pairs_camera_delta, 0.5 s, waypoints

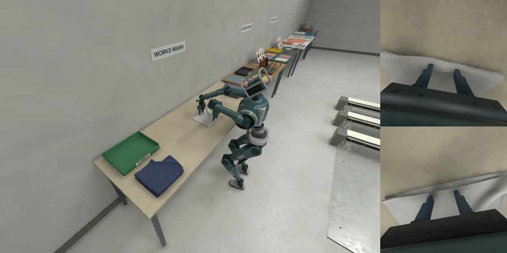R 136 -167 1945, 1 77 63, 65 -49 59, 50. L 289 -89 1841, -9 72 69, -65 48 -59, 50. Base. Camera 1110, -2 -78 -62

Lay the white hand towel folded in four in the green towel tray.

R: position x=+0 y=+4 z=+3 rotation rx=+0.1 ry=+0.0 rz=+0.1 | L: position x=-1 y=+4 z=+3 rotation rx=+0.1 ry=-0.1 rz=+0.0 | base forward=+0 left=+0 turn_left=+0.0
